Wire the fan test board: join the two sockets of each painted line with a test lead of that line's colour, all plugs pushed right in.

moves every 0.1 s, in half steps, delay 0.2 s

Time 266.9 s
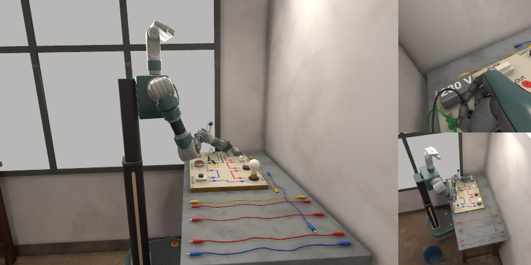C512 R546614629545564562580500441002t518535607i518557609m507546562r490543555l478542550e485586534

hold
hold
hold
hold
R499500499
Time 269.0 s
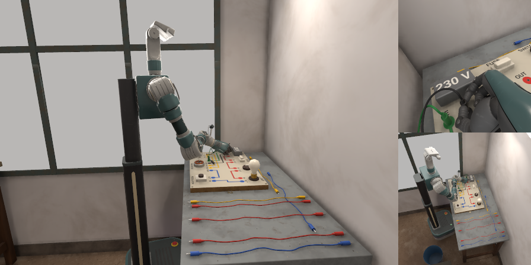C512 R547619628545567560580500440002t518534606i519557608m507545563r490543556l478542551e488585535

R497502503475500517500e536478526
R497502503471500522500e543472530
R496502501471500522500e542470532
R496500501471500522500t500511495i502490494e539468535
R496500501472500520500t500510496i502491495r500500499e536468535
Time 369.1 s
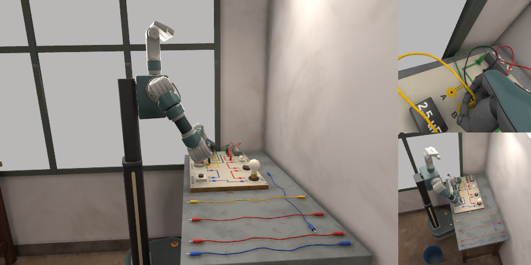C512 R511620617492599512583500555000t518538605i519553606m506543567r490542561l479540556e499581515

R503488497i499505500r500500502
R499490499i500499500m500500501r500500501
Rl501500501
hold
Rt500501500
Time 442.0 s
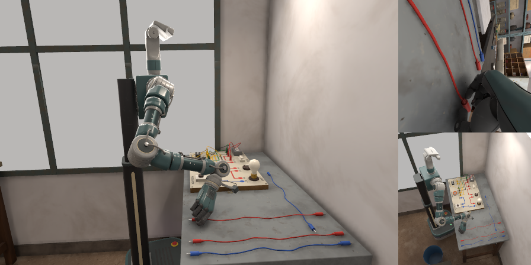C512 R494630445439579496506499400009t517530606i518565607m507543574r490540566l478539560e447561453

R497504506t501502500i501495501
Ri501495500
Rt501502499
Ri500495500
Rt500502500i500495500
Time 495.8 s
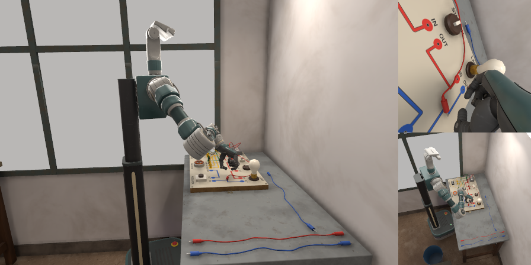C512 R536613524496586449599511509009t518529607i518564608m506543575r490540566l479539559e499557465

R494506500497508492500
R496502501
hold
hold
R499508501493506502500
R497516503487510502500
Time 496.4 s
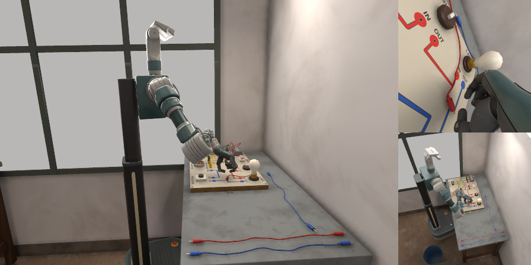C512 R534615524499585447600500499009t518529607i518564608m506543575r490540566l479539559e497563469

R499526504486514500500
R497530503487514502500
R496530501490508502500
R497526500e503504508
R499520501500500500500
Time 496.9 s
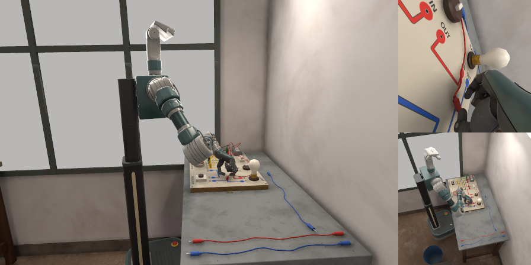C512 R534620524493580440599500489009t518529607i518564608m506543575r490540566l479539559e497568476

R499512501
R497508503
Rt501500500
hold
Ri499501501
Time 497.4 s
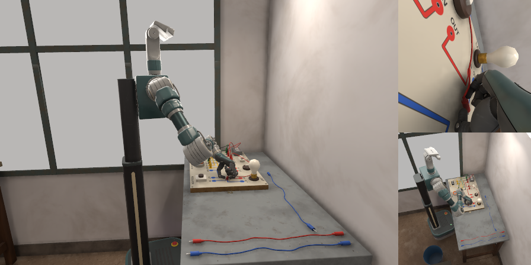C512 R534624524492579439599500488009t517530606i518564607m506543575r490540566l479539559e498569477

Rt501503500i500498501
R497504503t501505500i500496501
R497502503
R496502501i500495500
Ri501495500
Rt500501500i501495500
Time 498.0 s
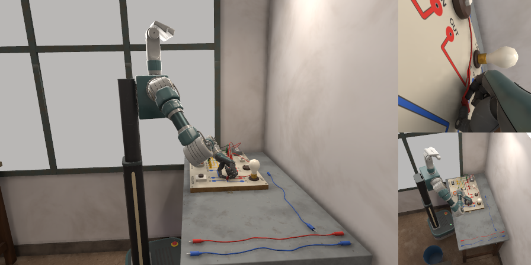C512 R534624524493579439599500488004t517534606i518562608m506543575r490540566l479539559e498569477

Rt500498500i500499500
Rt500501498i500497498m500500498r500500499l500500499
Rt501505497i501494497m500500497r500500497l500500498
Rt501508496i501492496m500500497l501500497
R496502501i501494497m500500497r500500497
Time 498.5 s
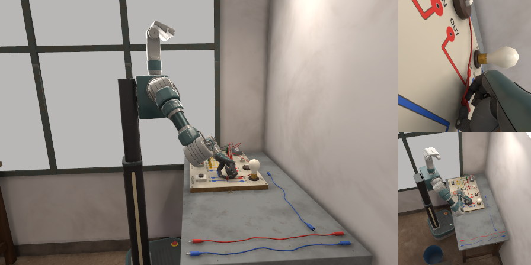C512 R534624524492579439599500488002t517534605i518559607m506543574r490540566l479539559e498569477

Rt502510496i502490496m500500497r500500497l501500497
R496496501t502517491i503485492m500500497r500500497
R496488501t503519489i504482489m500500497r500500497l500500498
R497476500504498499500t503520487i504481488m500500497r500500497l500500498
R499464501510496498500t502517490i503484491m500500497l500501498
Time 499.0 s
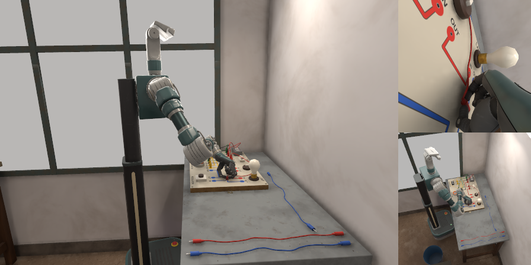C512 R534623524492579439599501488001t517535606i519558607m507544569r490540561l479539555e498569477

R500454506521494498500t501513493i502488494m500500497r500501497l500501498
R500450508533494498500t501510495i502491495m500500497l500501498
R503450514547496495500
R506452520555502492500m500501498r499501499l500501499e482452438
R509452528558512486500t502511494i502490494
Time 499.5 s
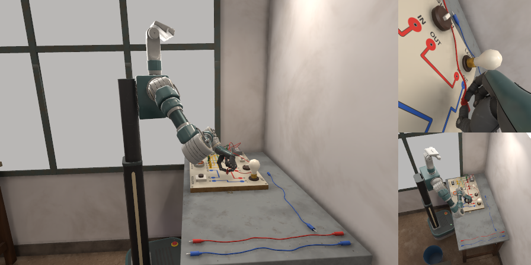C512 R534614526496589454600501492001t517535606i518558608m507544564r491541557l479540551e497564470

R513454535558520481500t501510495i501491495r499502499l500501500
R513462544553526477500
R513468546551530474500
R516476549550532471500
R519482552552530470500
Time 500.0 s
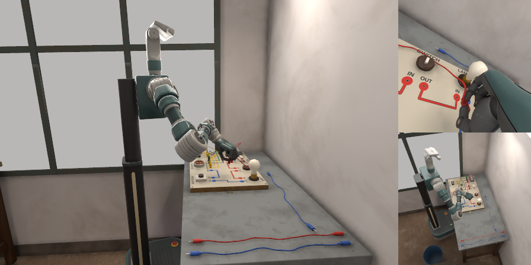C512 R539603536509600503597492476001t517535606i518558608m507545562r490543556l478542551e491558460

R521492556555526469500t502511494i502490494e468534516
R521500559556520471500e466532517
R521516562558512475500e463532518
R521530562555506481500t502513493i502488493e462530519
R521544553548500488500t502515491i503486491e468526519
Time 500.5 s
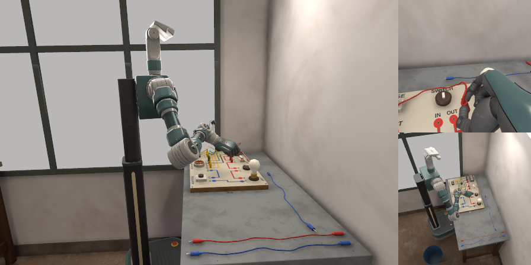C512 R545600552538582543585487449001t517535606i518558608m507545562r490543556l478542551e484567465

R518554542540498494500t503517490i504485490e475522517
R509554525525498497500t503519488i504483489
R503546514513498498500t503521486i504481487
R500530506t503520488i504483489
R499518501t502515491i503486491m500501499r500501499l500501499
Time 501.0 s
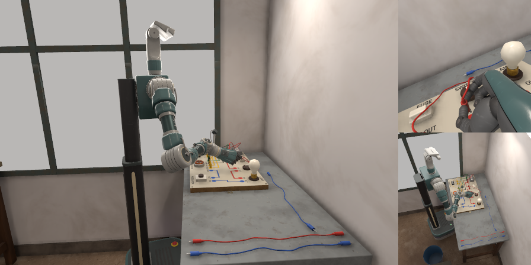C512 R550611564544560568584499446001t517535606i518557608m507545562r490543556l478542551e476574470

Rt502511494i502490494
R499502501500500500500t502510495i502491495
Rt501510495
Rm500500501l500499501
R497500500499500501500
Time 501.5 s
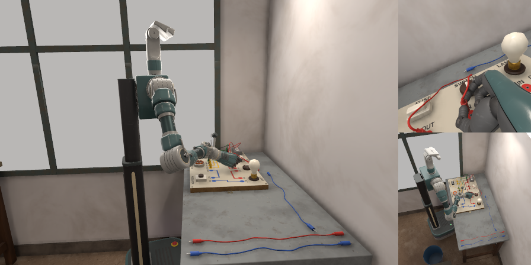C512 R550615564543559568585500447002t518535606i519557608m507546562r490543555l478543550e474575471

R496504499492500506500
R494508497486498509500
R497508500490498507500
R501506501t501509495i501492495r500500501l501500500
R501506501
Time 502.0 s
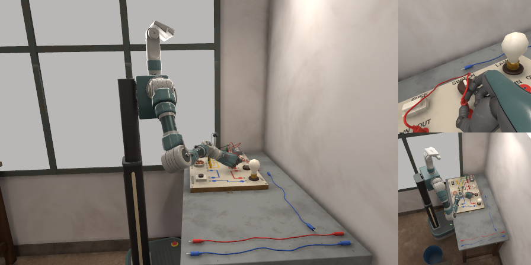C512 R550616563540565565585500447002t517535606i519557608m506546562r490543555l477542551e476575471

R501506501i501492496
R501506501
R501504501
R500504503
R499504501
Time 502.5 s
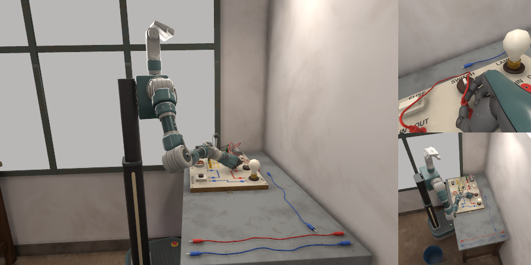C512 R551618564540565565585501447002t517535606i518558608m506546562r490543556l478542551e476575472

hold
R497502500
hold
hold
R497500503486502506500e520498505
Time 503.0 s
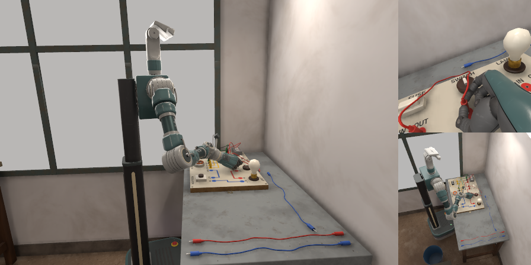C512 R551619564540565565585501447002t518535606i518558608m506546562r490543556l478542551e476576472

R497500503473502513500
R496500504469500517500
R494502503469500520500t501508496
R496502501469500520500
R497500503471498519500
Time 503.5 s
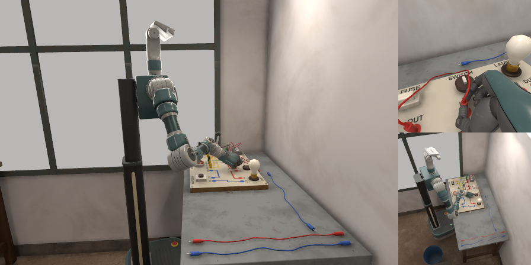C512 R550619563533579552585499447002t518535606i518558608m506546562r490543556l478542551e481576475

R497498503469498517500
R497498503472500517500
R497498503482500510500t500508496
R497500503493500504500t500509496
R497500500t500510495i502491495
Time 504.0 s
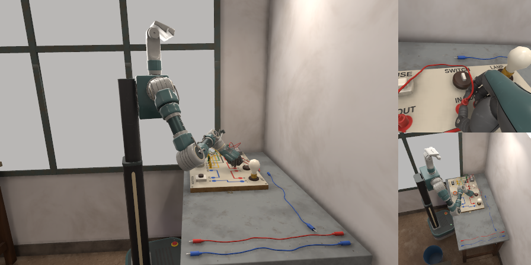C512 R550620563519593530585500447002t518535606i518558608m506546562r490543556l478542551e489577483

R497500500t500512494i502489493
Rt501515492i503486491
R497504500t501516491i503485490
R496508499t502519489i504482488
R494512500t502521487i504480486
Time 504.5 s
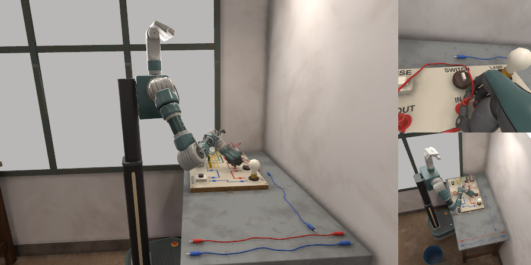C512 R550620563518594529585500447001t518535606i518558608m506546562r490543556l478542551e490578485

R494512500t503523485i504478484
R494512500t503524484i505477483e501496496
R494514500
R496514501
hold
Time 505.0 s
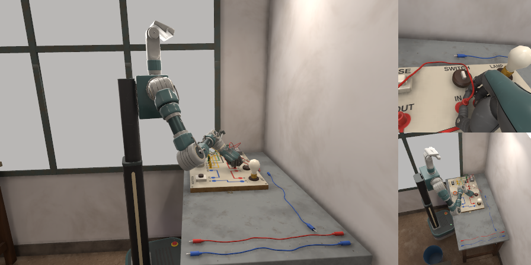C512 R549621562519594529585499447001t519535606i519558608m506546562r490543556l478542551e490578484

hold
hold
R494512500500500503500
R494516500
hold
hold
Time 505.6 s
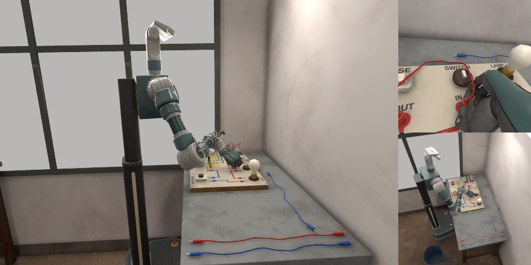C512 R549622563518594529585500447001t519535606i518558608m506546562r490543556l478542551e490577484

R496506501i505478484
R499500501t501518489i504483489m500499503r500499502l500499501
R497498500t499505498i501496496m500499506r500499503l501498505
R497496500t499495500i500505499m500499509r500498508
R493492496t498493502i499507500m500500505r500498507l501499507
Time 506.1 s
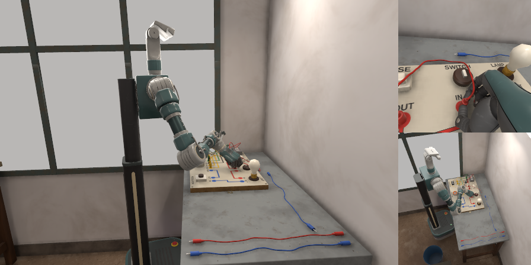C512 R549622563517594529585500447001t519535606i518558608m507545564r490543557l478541552e490577485

R493484490t499493502i499507501
R491472483t499497500i499503501m500500502r500500502l500499502
R497458477497498500500t500500499m500499504r500500502l500500501
R511444469493496502500r500500501
R531434460489494503500e538462470
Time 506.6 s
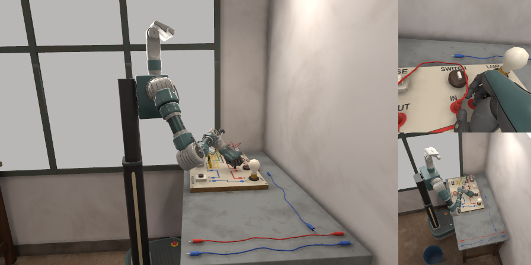C512 R548618560517594529585501447011t517529607i517565608m507544572r490541565l479539559e490576482

R552430447482492505500
R568430435477490506500
R575436425476488507500
R577444415473488507500
R574454407473488507500e529434456
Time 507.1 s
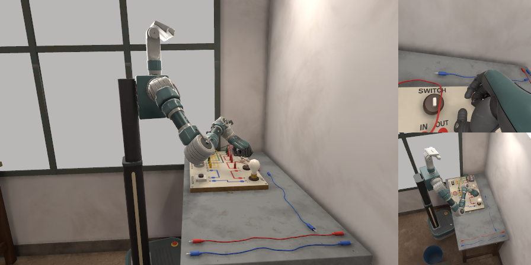C512 R560601546512598516588497453010t517529607i517565608m507543574r490540566l479539560e499567475

R572462403475488506500e519434454
R569470397475486506500
R565476393473486505500
R561484389473488505500
R558490386475488506500
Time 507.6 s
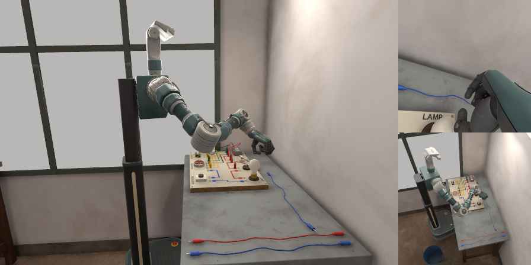C512 R580591519505600494594494465010t517529607i517565608m507543574r490540566l479539560e505551464

R552498383473488507500
R549502383475488506500
R545510382473488505500e494470480
R539518382473488505500e496476485
R532528381475488506500e494486489
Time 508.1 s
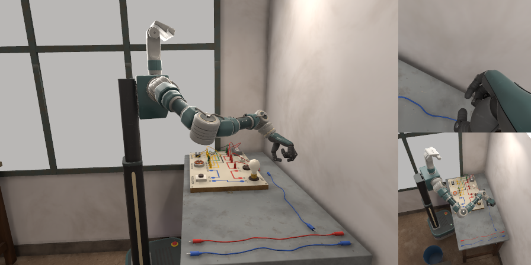C512 R595590487500596471597493478010t517529607i517565608m507543574r490540566l479539560e504541457

R526536381475488506500e496494493
R519546385473488505500e497500497
R512556389473488505500
R500570397473488505500
R489580405475488506500
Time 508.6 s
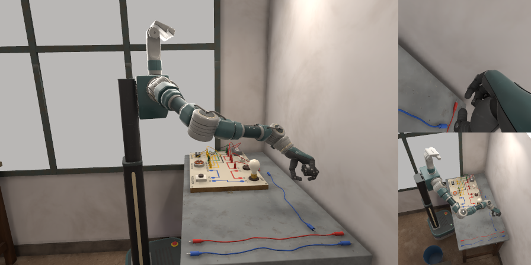C512 R602599455499586449599495490010t517529607i517565608m507543574r490540566l479539560e503537454

R480580423476488505500
R478574442479490505500
R480556464485492504500
R484538479490494502500
R490516490
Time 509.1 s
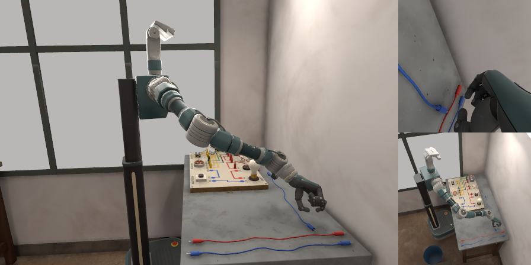C512 R599618432500574433600500500010t517529607i517565608m507543574r490540566l479539560e501542456

hold
R497498503
hold
R496500501500498500500
R496504501500490500500
R493510502500482500500
